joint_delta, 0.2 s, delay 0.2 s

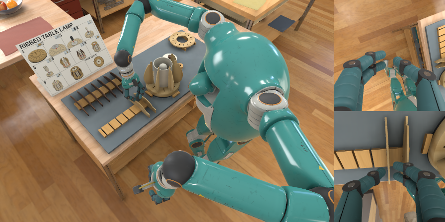R joints 93 64 -91 109 -79 68 30, 407 -173 103, -13 12 -98, -86 -51 6, 13, tips 0 -16 146, 12 15 147, -12 15 147. L joints 96 101 -74 114 111 -75 132, 428 339 294, 21 -20 -96, 10 -97 22, 13, tips 0 16 146, 12 -15 147, -12 -14 147. Torso joints 473. Base. Camera 457 537 953, -17 -56 -81, -97 26 2

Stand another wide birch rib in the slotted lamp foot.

R493493497498493493505499 L499499499499500501499500i500500500m500500500 B500500500
